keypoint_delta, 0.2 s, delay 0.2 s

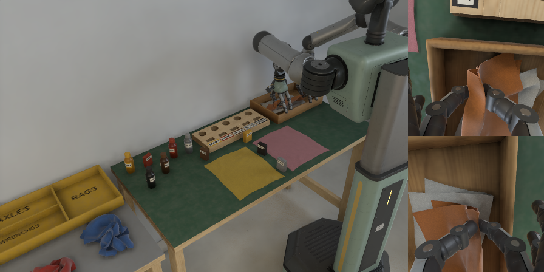R 506 1006 1832, 0 100 0, 57 0 -82, 0, tips 0 -7 143, 23 78 145, 0 5 148, -23 77 145. L 346 1004 1736, -1 100 1, -57 -1 82, 0, tips 0 12 146, 23 -89 140, 0 -5 147, -23 -78 145. Base. Camera 1083, -3 57 82, 100 6 0

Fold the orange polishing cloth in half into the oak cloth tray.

R509500494499500500499500500t500529481i500500500m500452458r500501500 L503500503t500465477i500499499m500547459r500500499 B500500500
